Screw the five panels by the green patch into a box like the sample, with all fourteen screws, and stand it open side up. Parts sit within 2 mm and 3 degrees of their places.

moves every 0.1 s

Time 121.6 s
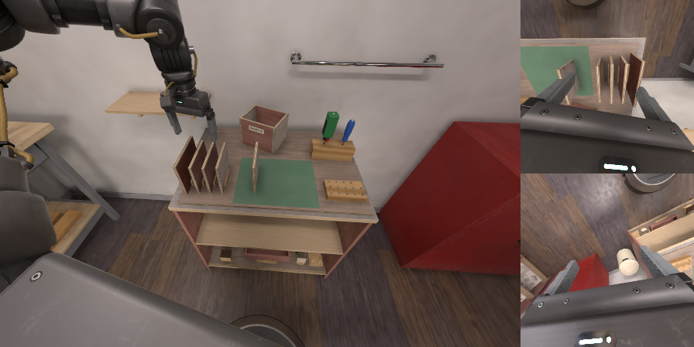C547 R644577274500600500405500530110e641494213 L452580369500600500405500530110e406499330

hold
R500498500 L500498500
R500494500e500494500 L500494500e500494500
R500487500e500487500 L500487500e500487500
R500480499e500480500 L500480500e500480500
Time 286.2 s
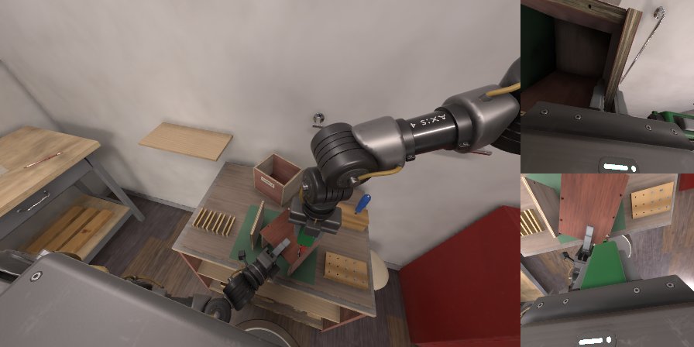C547 R531620310500600500596500472042e585522305 L525657323573500569500400500011e415638276

R501510501
hold
R501510501
hold
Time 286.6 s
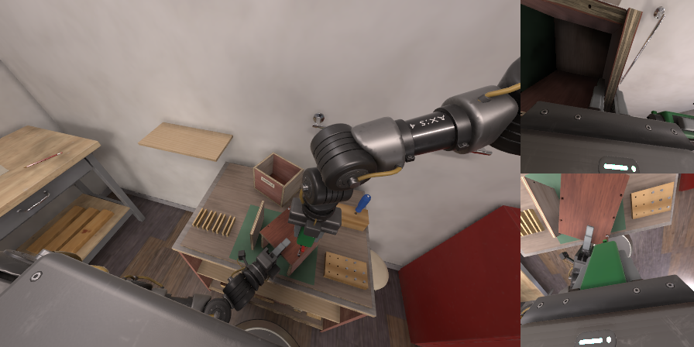C547 R531620310500600500596500472042e585522305 L525657323573500569500400500011e415638276

hold
R501510501
hold
hold
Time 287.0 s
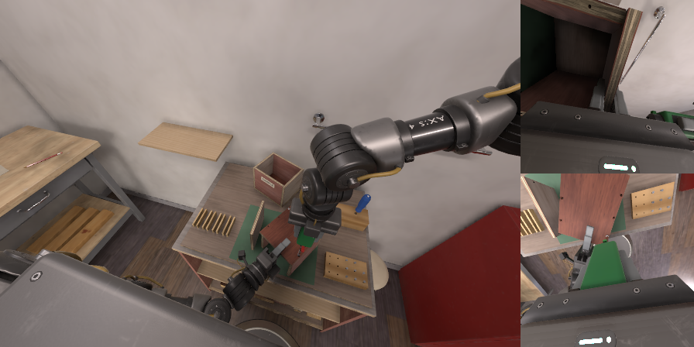C547 R531620310500600500596500472042e585522305 L525657323573500569500400500011e415638276

R501510501
hold
hold
R501510501
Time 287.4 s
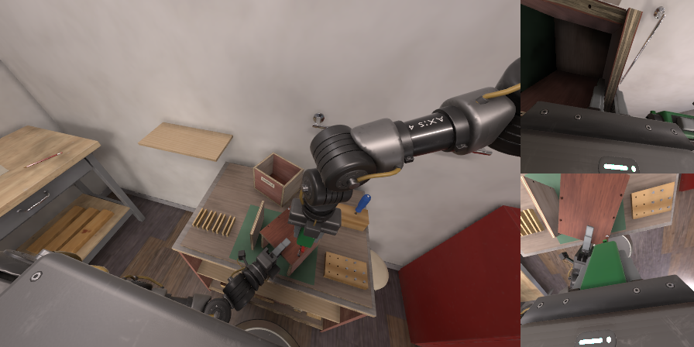C547 R531621310500600500596500472042e585522305 L525657323573500568500400500011e415638276

hold
R500510501
hold
R501510501
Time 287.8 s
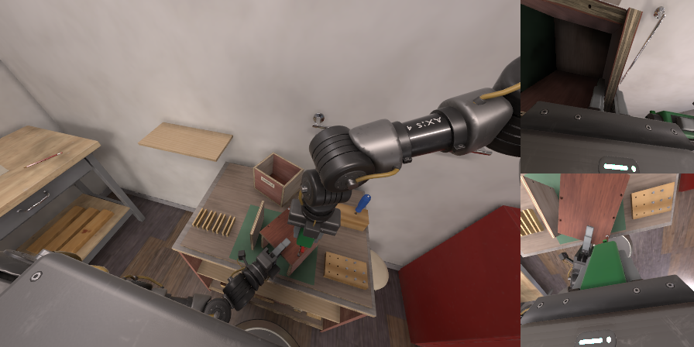C547 R531621310500600501596500472042e585523306 L525657323573500568500400500011e415638276

R501510501
hold
R501510501
hold
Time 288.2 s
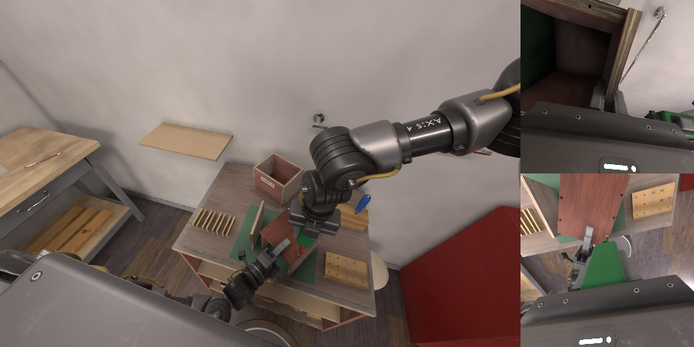C547 R531621310500600501596500473042e585523306 L525657323573500568500400500011e415638276

R501510501
hold
R501510501
hold
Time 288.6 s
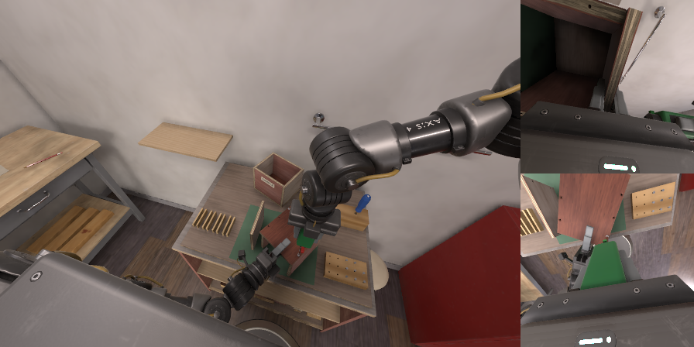C547 R531622310500600500596500472042e585523306 L525657323573500568500400500011e415638276

R501511502
hold
hold
R501511501
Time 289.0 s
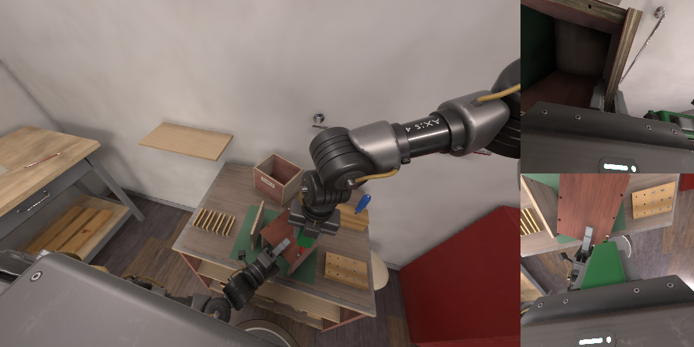C547 R531622310500600500596500472042e585523306 L525657323573500568500400500011e415638276

hold
hold
hold
R501511501
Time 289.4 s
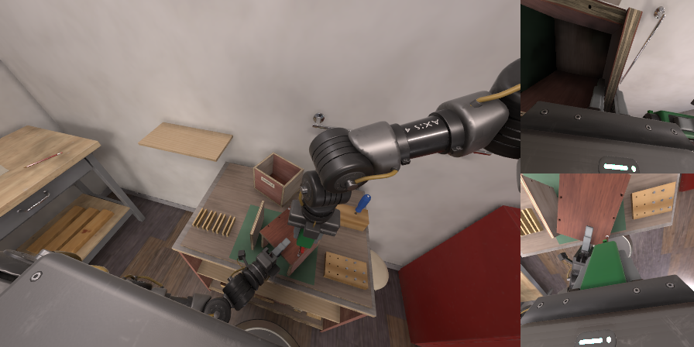C547 R531622310500600500596500472042e585524306 L525657323573500568500400500011e415638276

hold
hold
hold
R501511501
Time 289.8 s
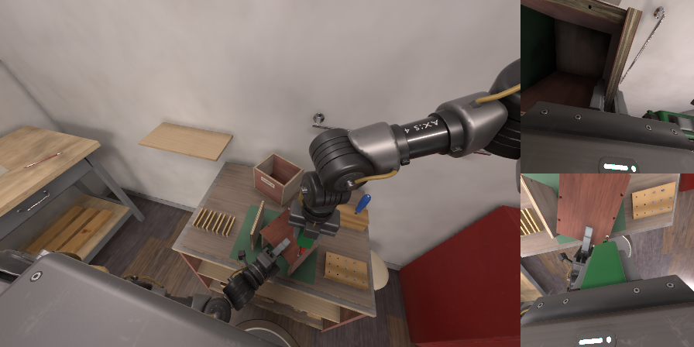C547 R531622310500600500596500473042e585524306 L525657323573500568500400500011e415638276

hold
hold
R501511501
hold
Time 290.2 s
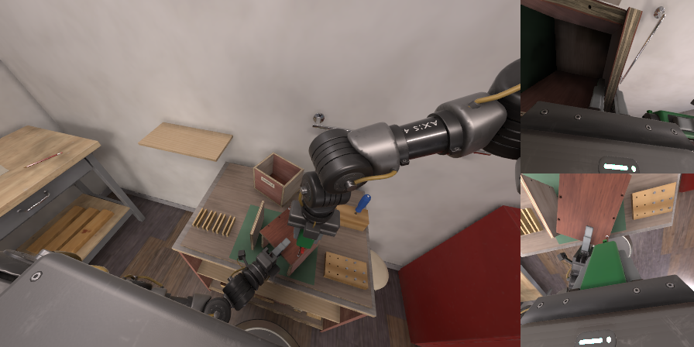C547 R531623310500600500596500473042e585524306 L525657323573500568500400500011e415638276

hold
hold
R501511501
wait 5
R501508501 L501501500
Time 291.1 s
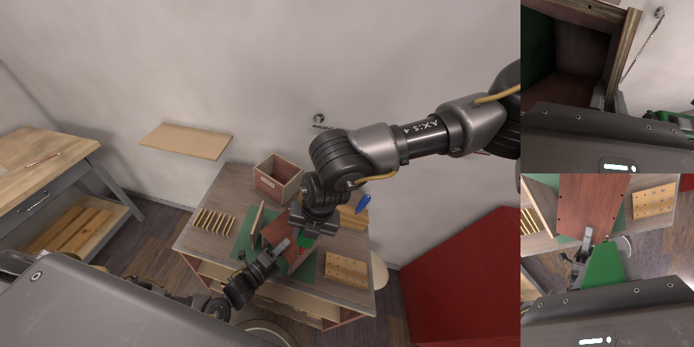C547 R531623310500600500596500473042e585524306 L525657323573500568500400500011e415638276

R500505500 L501501499
R500502500
R500499499
hold
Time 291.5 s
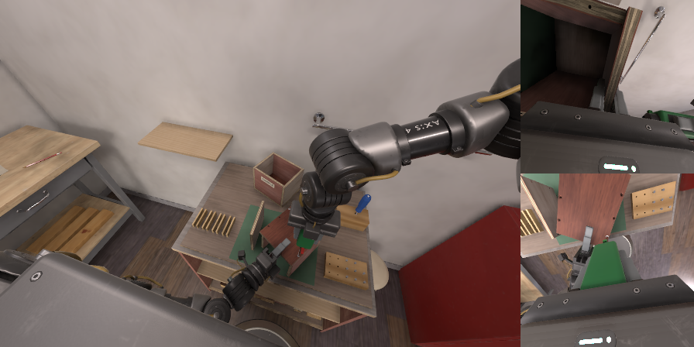C547 R531622309500600501596500471042e585524305 L525657322573500568500400500011e415638275

R500499499
hold
hold
R500495500
R502491499
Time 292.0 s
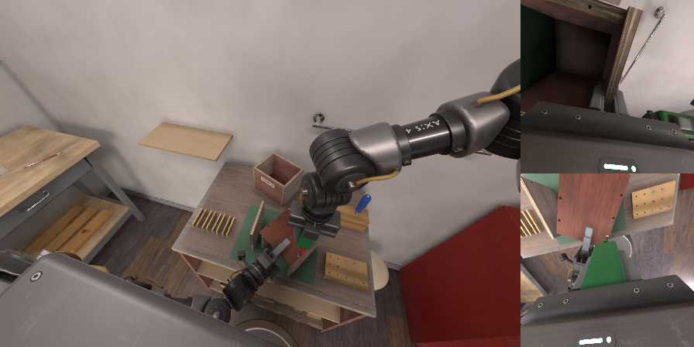C547 R531622309500600500596500471042e585523305 L525657322573500568500400500011e415638275

R511486498e511487493
R523485496e522486489
R539489494e536488484
R551496491e547495480
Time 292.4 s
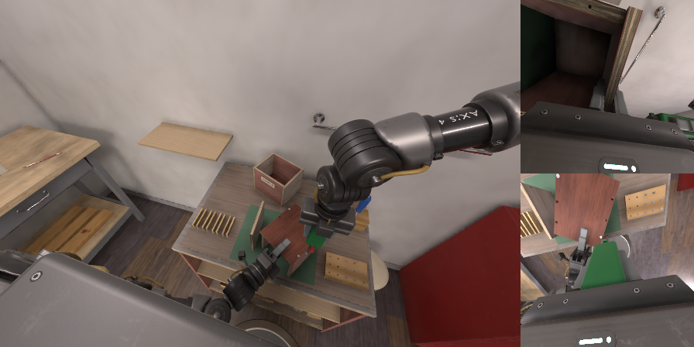C547 R540617308500600501596501471042e594518301 L525657322573500568500400500011e415638275

R557504490e551503478
R557511491e551509477
R554521491e547517478
R548530492e541525481 L500501499
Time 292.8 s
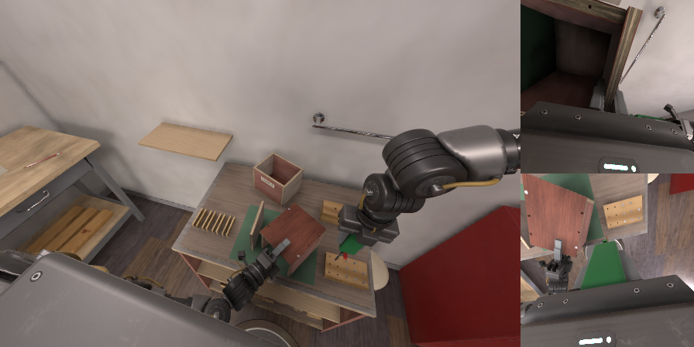C547 R562621304499600500596501471042e614522292 L524657322573500568500400500011e415638275

R540539493e532533486
R533545495e526537489
R523548496e517539494
R515544497e510536497
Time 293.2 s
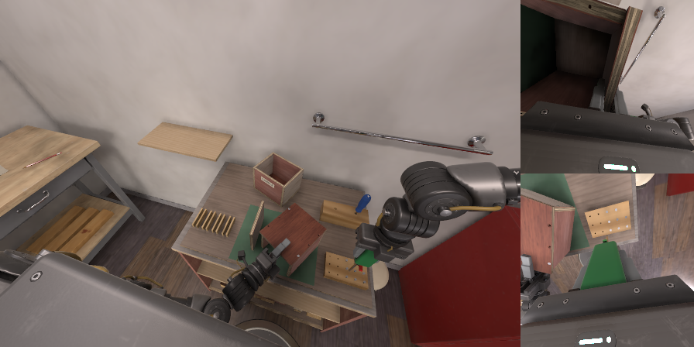C547 R576639302499600500596501471042e625537287 L524657322573500568500400500011e415638275

R508532499e503526500
R504519499e501516500
R501507500e499506501
hold
